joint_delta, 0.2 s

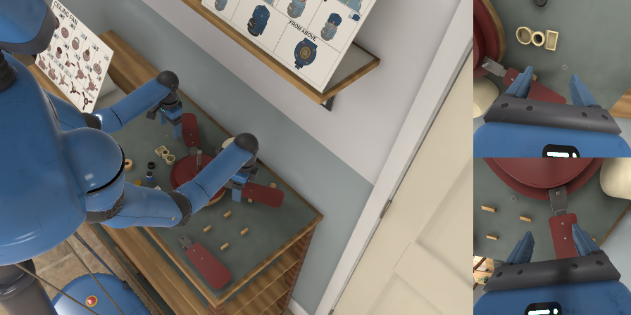R joints -10 29 65 0 -93 72, 602 -124 899, 1 0 -100, 88 47 1, 76. L joints 3 24 72 0 -96 -3, 582 240 896, 0 0 -100, 0 100 0, 72. Torso joints 775. Base. Camera -131 -797 2284, 45 44 -78, 75 -66 6

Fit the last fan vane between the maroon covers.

R507406639500454552502 L500499501500500500500 B500500500
